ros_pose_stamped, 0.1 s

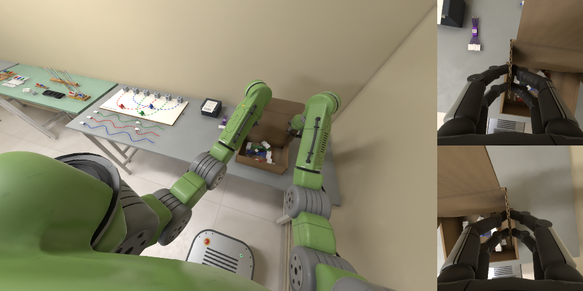R 668 -177 199, 41 -4 -91, -10 -100 0, 0, tips 18 -8 145, 18 5 145, -18 8 145, -18 -6 145. L 666 50 199, 42 5 -91, 12 -99 -1, 0, tips 18 6 146, 18 -7 146, -18 -8 146, -18 5 146. Base. Head 19 53. Camera 105 23 722, 56 19 -80, 32 -95 0
right_pose: {position: {x: 0.6675, y: -0.1772, z: 0.1993}, orientation: {x: 0.976, y: -0.048, z: 0.213, w: 0.009}}
right_gripper: {position: 0.0000}
right_thumb: {thumb_x: 0.0182, thumb_y: -0.0081, thumb_z: 0.1451}
right_index: {index_x: 0.0184, index_y: 0.0053, index_z: 0.1454}
right_middle: {middle_x: -0.0184, middle_y: 0.0076, middle_z: 0.1446}
right_ring: {ring_x: -0.0184, ring_y: -0.0057, ring_z: 0.1454}
left_pose: {position: {x: 0.6661, y: 0.0502, z: 0.1991}, orientation: {x: -0.975, y: -0.056, z: -0.214, w: 0.015}}
left_gripper: {position: 0.0000}
left_thumb: {thumb_x: 0.0184, thumb_y: 0.0059, thumb_z: 0.1462}
left_index: {index_x: 0.0184, index_y: -0.0071, index_z: 0.1460}
left_middle: {middle_x: -0.0184, middle_y: -0.0077, middle_z: 0.1456}
left_ring: {ring_x: -0.0184, ring_y: 0.0055, ring_z: 0.1457}
base: {forward: 0.0000, left: 0.0000, turn_left: 0.000}
head: {pan: 0.324, tilt: 0.929}

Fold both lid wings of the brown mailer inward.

right_pose: {position: {x: 0.6629, y: -0.1737, z: 0.1965}, orientation: {x: 0.969, y: -0.061, z: 0.239, w: 0.010}}
right_thumb: {thumb_x: 0.0184, thumb_y: 0.0050, thumb_z: 0.1381}
right_index: {index_x: 0.0184, index_y: -0.0149, index_z: 0.1343}
right_middle: {middle_x: -0.0184, middle_y: -0.0129, middle_z: 0.1336}
right_ring: {ring_x: -0.0184, ring_y: 0.0147, ring_z: 0.1341}
left_pose: {position: {x: 0.6614, y: 0.0476, z: 0.1963}, orientation: {x: -0.969, y: -0.069, z: -0.236, w: 0.016}}
left_thumb: {thumb_x: 0.0184, thumb_y: -0.0104, thumb_z: 0.1377}
left_index: {index_x: 0.0184, index_y: 0.0162, index_z: 0.1335}
left_middle: {middle_x: -0.0184, middle_y: 0.0142, middle_z: 0.1339}
left_ring: {ring_x: -0.0184, ring_y: -0.0159, ring_z: 0.1332}
base: {forward: 0.0001, left: 0.0001, turn_left: 0.000}
